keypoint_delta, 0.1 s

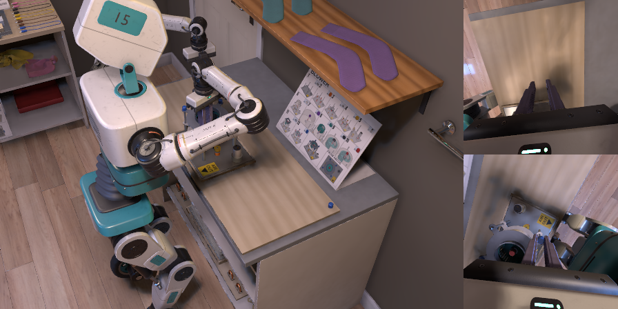R -90 1139 1335, 0 100 -1, -70 0 -72, 17. L -128 1196 1713, 0 100 0, 89 0 46, 29. Base. Camera 2142, 0 69 72, 100 0 0

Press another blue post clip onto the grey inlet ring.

R488509514486500491510500515 L500500500501499500501499500 B500500500
